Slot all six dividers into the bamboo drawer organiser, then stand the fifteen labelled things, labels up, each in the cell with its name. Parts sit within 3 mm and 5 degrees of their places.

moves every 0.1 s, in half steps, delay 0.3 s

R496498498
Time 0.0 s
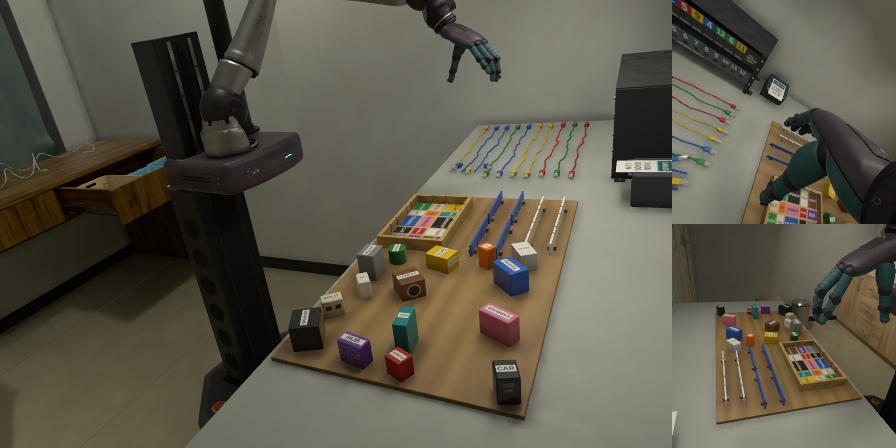C523 R575552571500600500581500441096t515488623i521606624m504606625r487607622l472604602e466476592

hold
Ri501500500r500489501l500498501
Ri502500500m501500500r500458494l502476507
R497498501m502500500r502437467l506446496
Rm502500500r503451448l507440468
Ri501500500l505464455
Rl501490466
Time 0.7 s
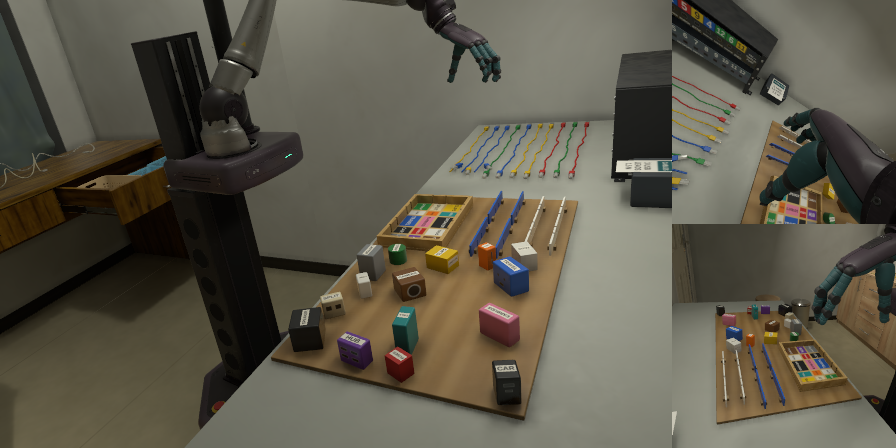C523 R575552571500600500581500441096t515488623i523605624m505606625r488560612l474574609e466476592

Rl500501485
Rt500501500i500499500m500499500r500501495
R496494498t500512501i500485501m500488500l500501497
R496486498i500485501
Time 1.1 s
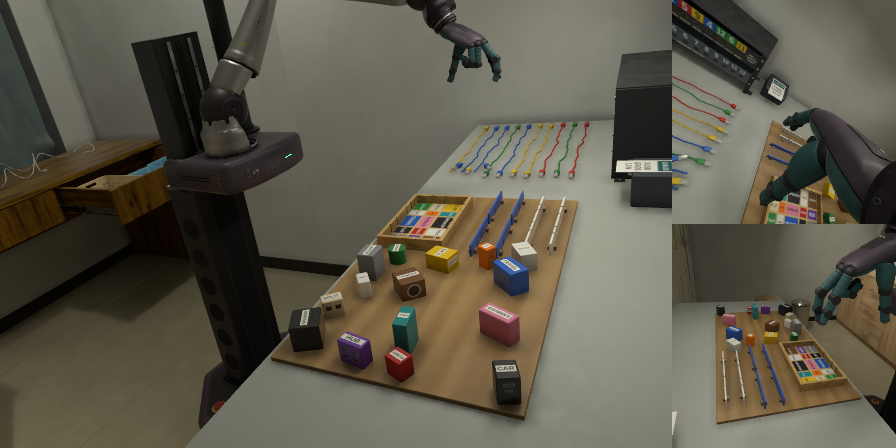C523 R575552571500600500581500441096t515488623i524605624m506606625r490539570l478538562e466476592

R496472498t500514501i500488500m500488500
R496460498t500512500i500489500m500488500
R498452499t500513500i500488500m500488500
R498448499t500513500i500488500m500488500
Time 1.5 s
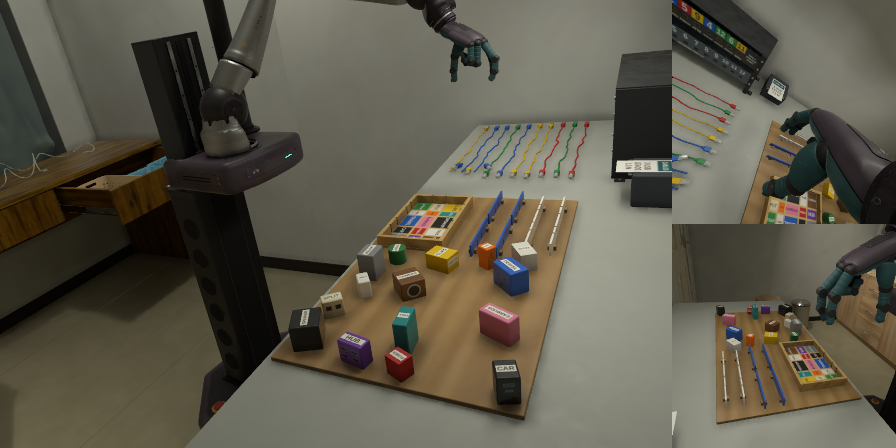C523 R575550571500600500580500441076t515501624i524590625m506594625r490540566l478539560e465475592

R497452501t500511500i500488500m500488500
R496460500t500510500i500488500m500488500
R496474498t500509500i500488500m500488500
R496486498t500510500i500494500m500489500
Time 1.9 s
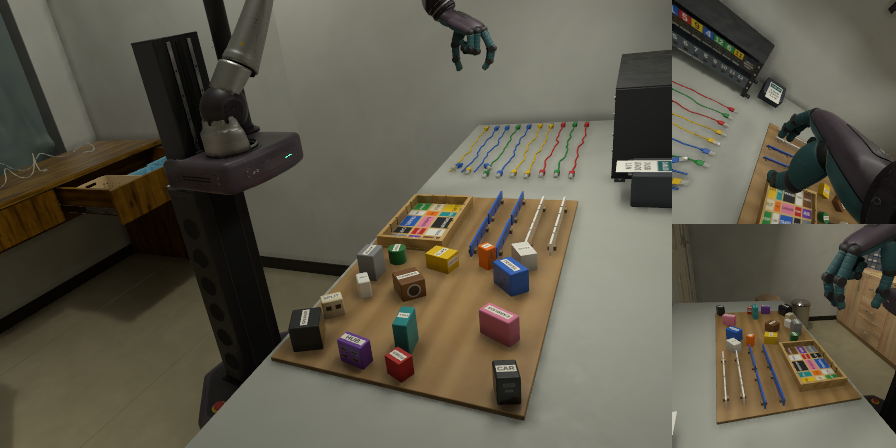C523 R575542571500600500581500441045t515517625i524575626m506578625r490540566l478539559e464474590

Rt500509500i500496500m500494500
Rt500504500m500496500
Rt500501499i500498499m500498499
Rt500506498i500496499m500496499r500500499l501500499
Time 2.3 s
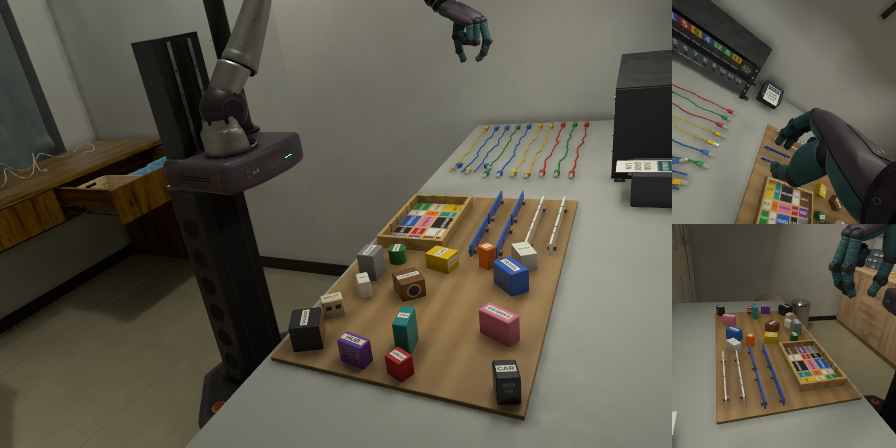C523 R575539571500600500581500441020t515529625i524563626m506564626r490540566l478539559e463473590

Rt500501500i500501500m501500500r499500500l501500500
Ri500501501r500500501
R496498500r500500501
R494498499m500501500
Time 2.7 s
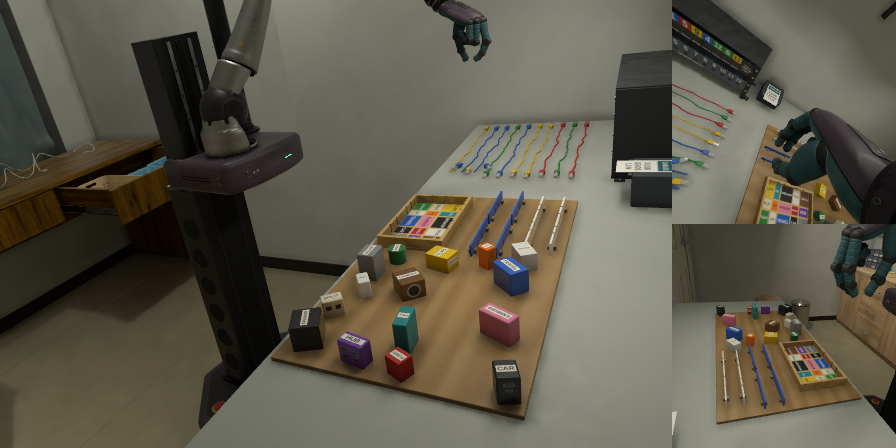C523 R575539571500600500581500441015t515532624i524562625m507562625r490540566l479539559e463473590

hold
hold
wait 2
B502496502
B506486507
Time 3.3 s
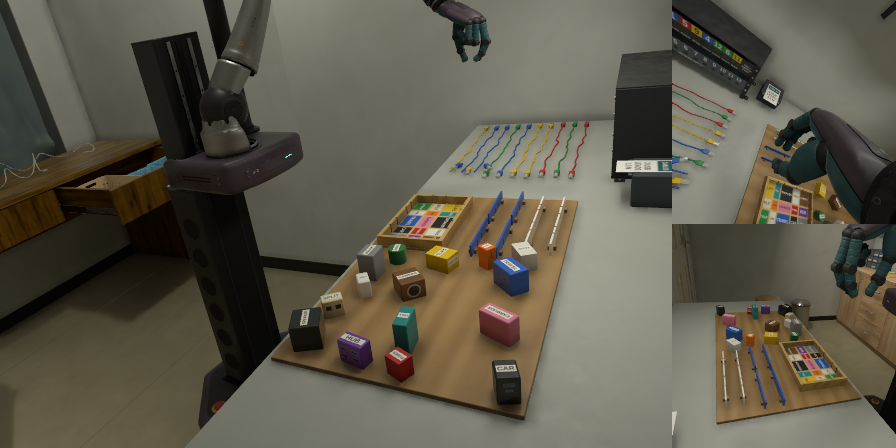C523 R575539571500600500581500441017t515531624i524562626m507563625r490540567l479539559e463473590

B513472514
B519459520
R497496492 B523450524
B524446526
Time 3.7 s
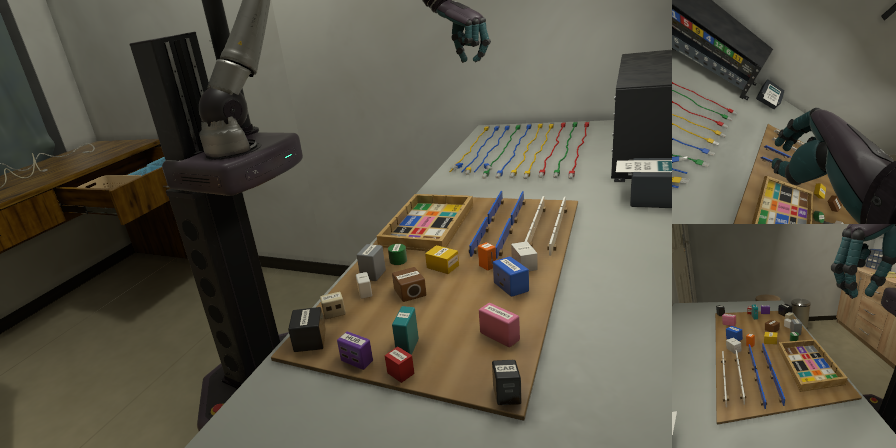C523 R573539568500600500582500443017t515531624i524562626m507563625r490540567l479539559e461473585

B524447526
B522452524
B518461520
B513473514
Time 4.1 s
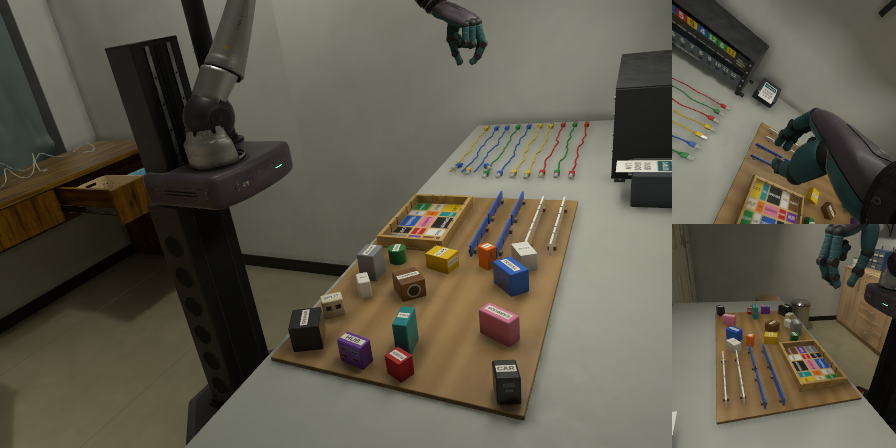C523 R568539557500600500586500449017t515531624i524562626m507563625r490540567l479539559e455473565

B506487507
hold
hold
hold
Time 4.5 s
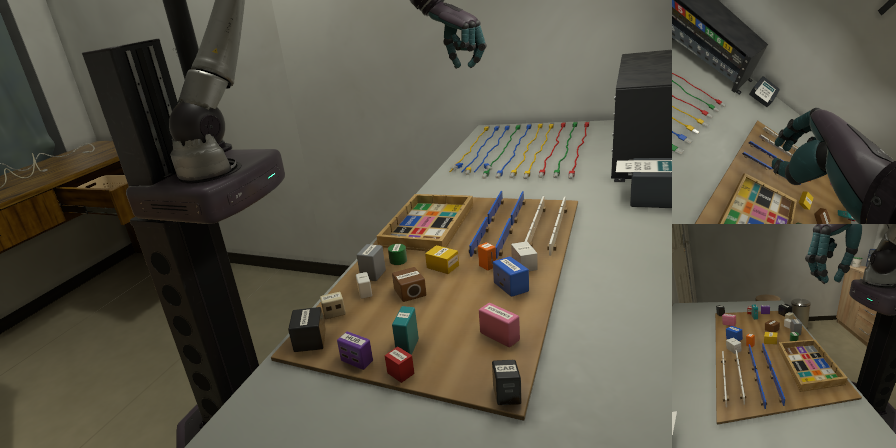C523 R566539550500600500588500453017t515531624i524562626m507563625r490540567l479539559e453473553

hold
hold
hold
hold
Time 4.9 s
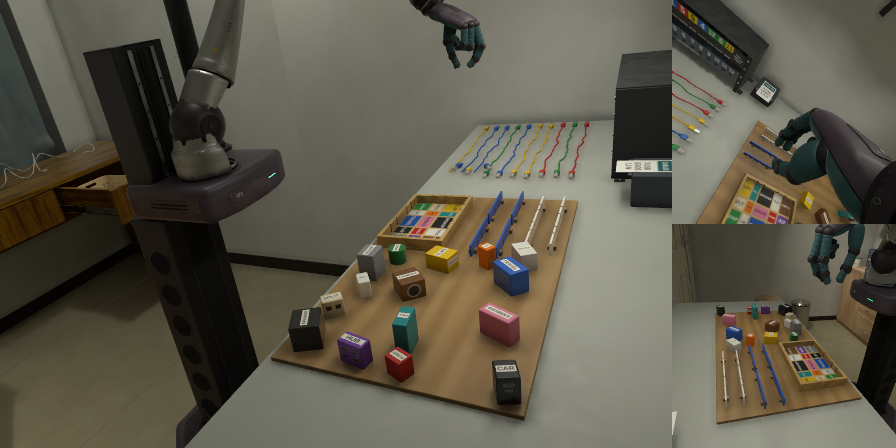C523 R566539551500600500588500452017t515531624i524562626m507563625r490540567l479539559e453473554

hold
R499500497
R505506489
R513516475497500501500e521506492
R525530456e534510482
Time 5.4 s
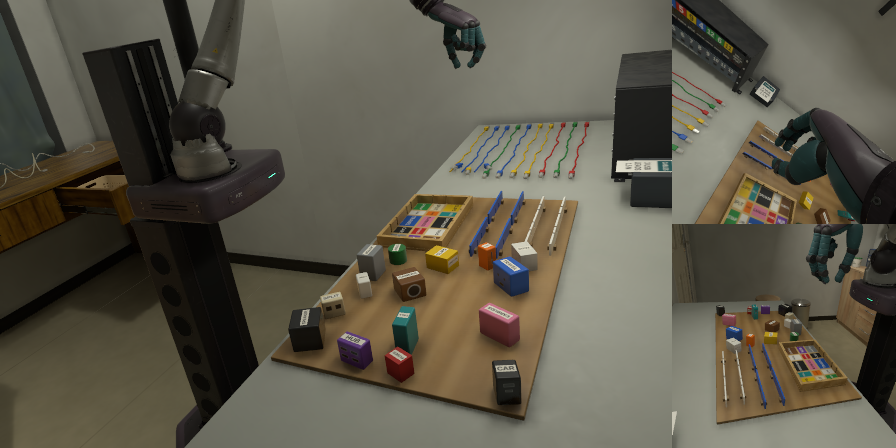C523 R566539551500600500588500452017t515531624i524562626m507563625r490540567l479539559e453473553

R535544439496500500500e547514472
R542558422496500500500e556520461
R547566407495498502500e564522452
R548574394e569526440
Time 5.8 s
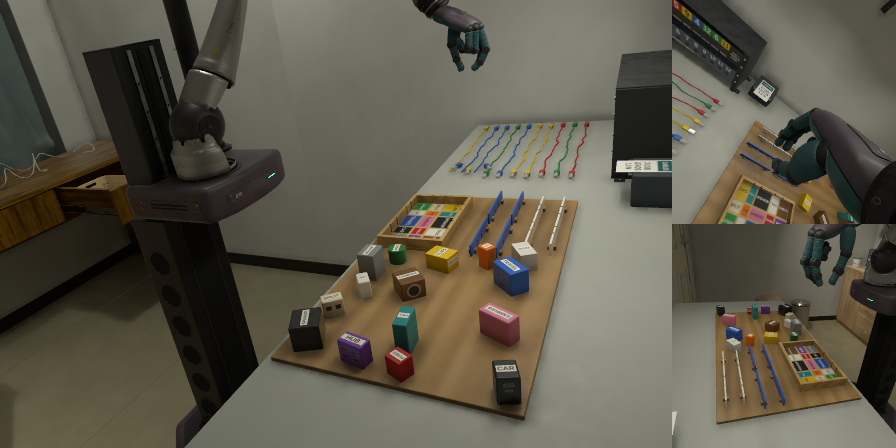C523 R569542546499600499588500452017t515531624i524562626m507563625r490540567l479539559e457474551

R547576385e569526430
R542578381e564528421
R538572381503500499500e559528414
R531568387505500498500e552528416
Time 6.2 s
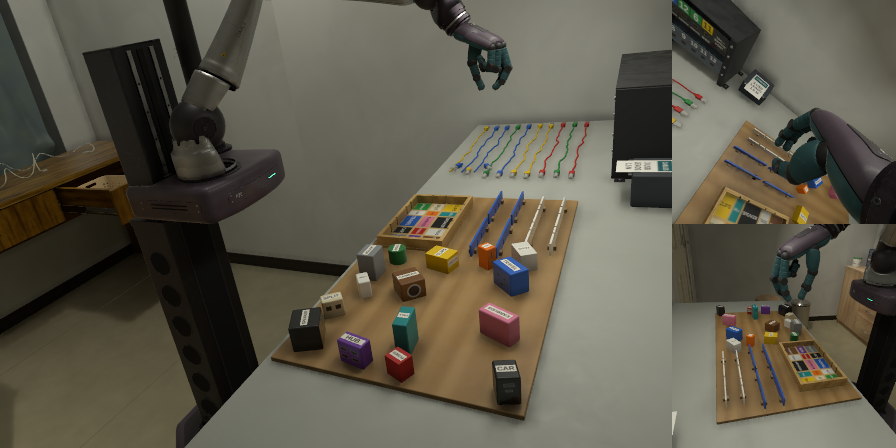C523 R577554531498600496588500453017t515531624i524562626m507563625r490540567l479539559e468478542

R524558395e542526418
R517548409504502495500e532522427
R510536426504502495500
R506524446
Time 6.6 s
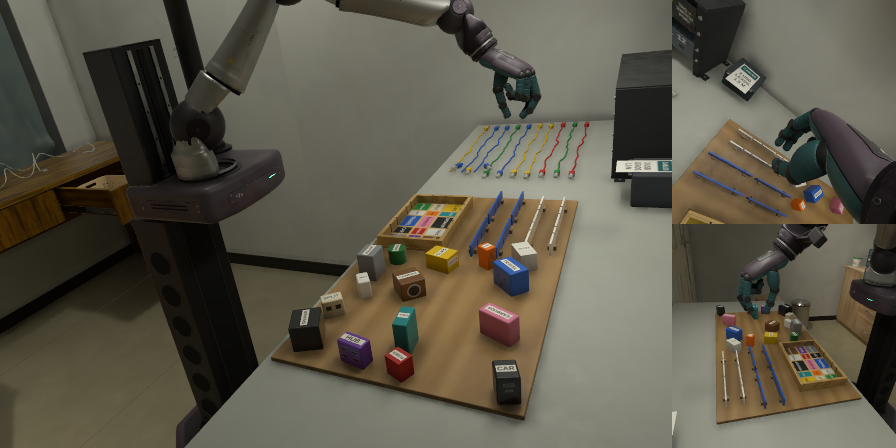C523 R584567511498600497588501453017t515531624i524562626m507563625r490540567l479539559e478483528

R503514468
R499506487
R498500495
hold
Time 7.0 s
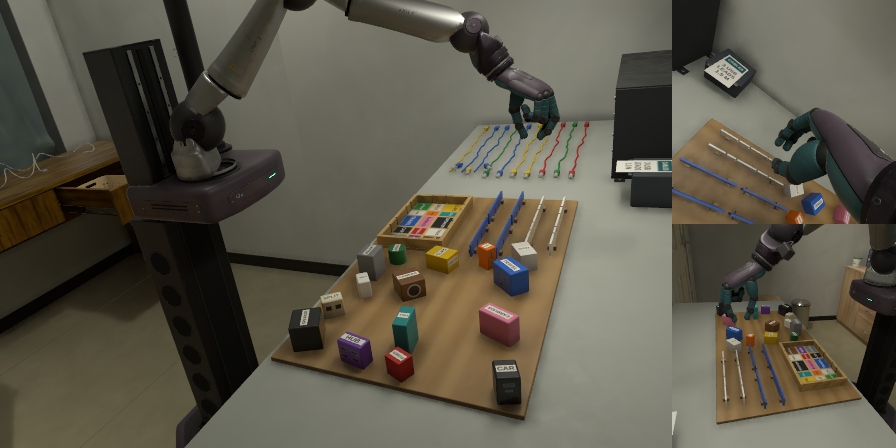C523 R587573499500600500588500452017t515531624i524562626m507563625r490540567l479539559e481485519

hold
R498500499
R498510499e502512494
R498524499e501528494
R496542498e502544494
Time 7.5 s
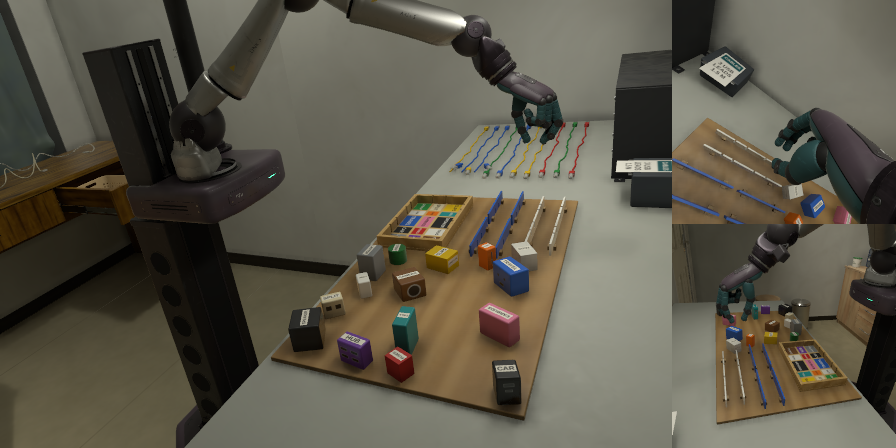C523 R587573498500600500588500452017t515531624i524562626m507563625r490540567l479539559e481485519

R496556498e503554499
R496558500e504556500
R497556501e504556502
R497552501e502554501
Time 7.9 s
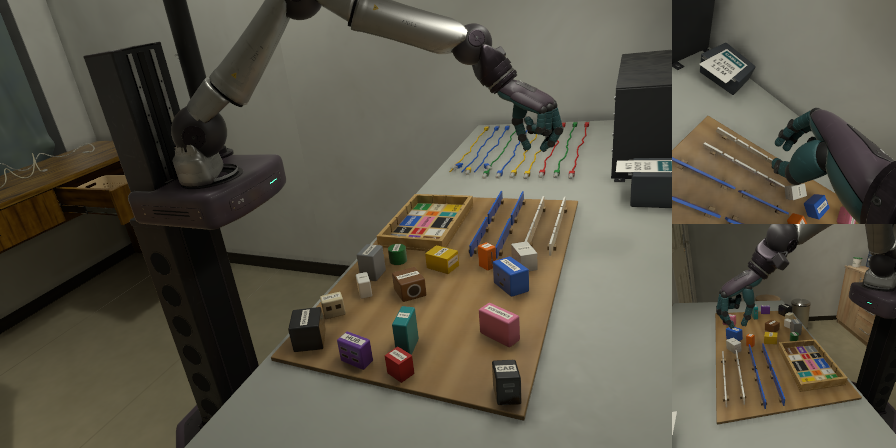C523 R587580498500600500588500452017t515531624i524562626m507563625r490540567l479539559e481491518

R498550499e502554501
R496550498e503554499
R496548498e501554498
R496550498e501556498
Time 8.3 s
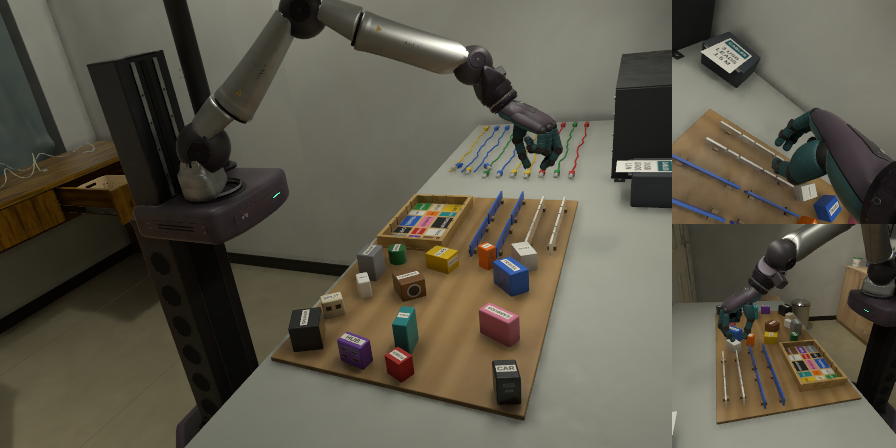C523 R587589499500600500588500452017t515531624i524562626m507563625r490540567l479539559e481500519

R498552499e502558501
R498550499e500556500
R498538499e498550499
Re498532499
